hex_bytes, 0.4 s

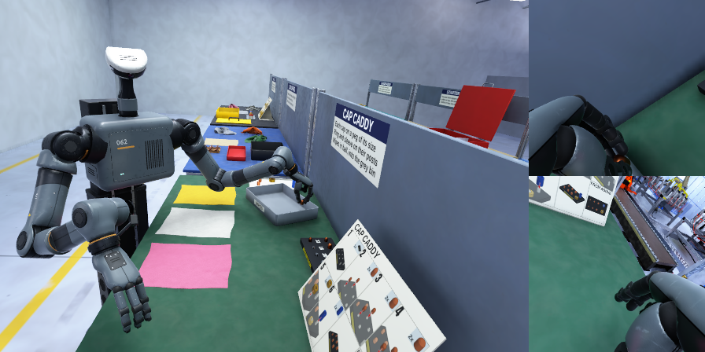R -277 535 581, 0 100 0, 74 0 -67, 96, tips 17 -13 122, 29 106 123, 6 107 125, -18 107 121. L 201 547 1270, 0 100 0, -99 0 -16, 8, tips 17 -35 124, 25 -59 124, 6 -60 125, -14 -42 56. Base. Camera 665, 2 33 94, 100 -6 0

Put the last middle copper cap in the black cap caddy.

800800800800800800000800800800800800800800800800800800800BE08408328137F6A1DFFF800800800800800800800800800800800800800800800
